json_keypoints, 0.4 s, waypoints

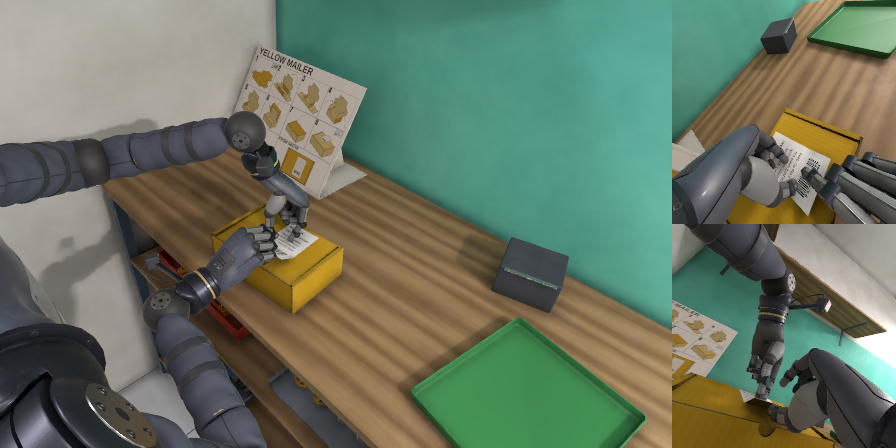R 497 103 927, 90 7 -43, 43 -17 89, 17, tips 17 23 125, 16 67 125, 7 43 74, -10 40 66, -22 39 59. L 545 117 913, -30 -4 -95, -85 46 25, 13, tips 15 -26 125, 15 -65 125, 6 -44 74, -10 -41 66, -22 -39 60. Base. Camera 88 -434 1501, 59 53 -61, 70 -71 6
{"right": {"points": [389.3, 94.4, 978.4, 489.5, 105.8, 910.9, 505.4, 99.7, 943.4], "thumb": [16.6, 23.3, 125.0], "index": [15.5, 66.6, 125.2], "middle": [6.5, 43.3, 73.9], "ring": [-10.1, 40.0, 65.9], "little": [-21.7, 39.4, 59.4]}, "left": {"points": [580.8, 122.1, 1027.7, 531.0, 125.0, 917.3, 559.2, 109.7, 909.2], "thumb": [14.7, -26.5, 124.6], "index": [15.1, -65.5, 125.4], "middle": [6.4, -43.7, 74.3], "ring": [-9.7, -40.5, 65.9], "little": [-21.5, -39.2, 59.6]}, "base": [0.0, 0.0, 0.000]}

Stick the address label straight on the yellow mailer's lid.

{"right": {"points": [380.4, 94.6, 978.9, 481.5, 105.9, 913.3, 495.2, 100.7, 941.2], "thumb": [17.7, 28.6, 124.1], "index": [15.1, 66.1, 125.1], "middle": [6.5, 43.8, 74.7], "ring": [-10.1, 39.9, 65.9], "little": [-21.5, 39.4, 59.5]}, "left": {"points": [581.0, 123.1, 1019.4, 527.2, 128.2, 910.5, 560.2, 110.3, 900.4], "thumb": [14.8, -26.4, 124.6], "index": [13.2, -77.3, 126.8], "middle": [6.3, -43.7, 73.9], "ring": [-9.7, -40.6, 66.0], "little": [-21.3, -39.2, 59.7]}, "base": [-0.1, 0.0, 0.000]}
